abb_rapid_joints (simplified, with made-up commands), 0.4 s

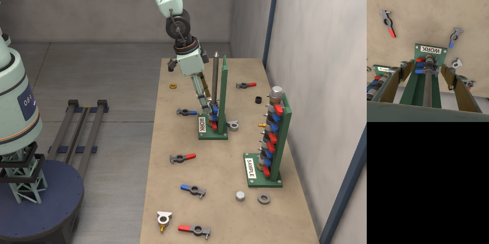R joints 1 47 112 -1 2 1, 849 -8 146, 31 0 -95, 0 100 -1, 95. Torso joints 159. Base. Camera 777 -1170 977, -1 78 -63, 100 1 -1
MoveAbsJ [0.5,47.5,112.4,-1.4,2.0,0.6], v10, fine, tool0;
g_MoveTo 95.3;
Set_torso [159.4];
Set_base [0.0,0.0,0.0];

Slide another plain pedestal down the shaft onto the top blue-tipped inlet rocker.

MoveAbsJ [-0.1,44.2,113.4,5.8,13.2,-14.9], v200, fine, tool0;
g_MoveTo 52.0;
Set_base [0.0,-0.1,0.0];
